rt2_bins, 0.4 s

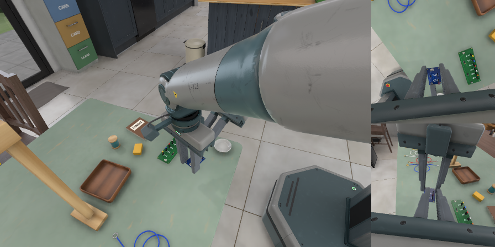R 570 391 108, 19 83 -53, 97 -23 0, 16. L 570 432 86, -1 -3 -100, 97 -23 0, 34. Camera 402 679 544, 41 -58 -71, -85 -53 -5

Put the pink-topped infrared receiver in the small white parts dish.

0 128 128 127 128 128 127 222 128 128 128 128 128 128 208
